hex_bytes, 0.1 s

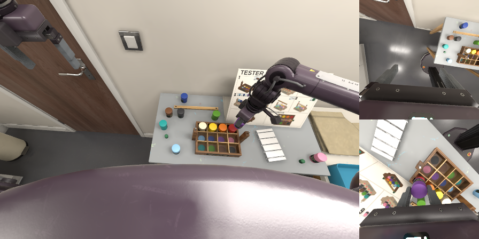R 285 579 298, 0 100 0, -76 0 -65, 40. L -333 257 301, 0 100 0, 100 0 0, 110. Base. Head 0 62. Camera 729, 0 88 47, 100 0 0

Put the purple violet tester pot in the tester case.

7D890281E800800800B8B800800800800800800000800800800800800
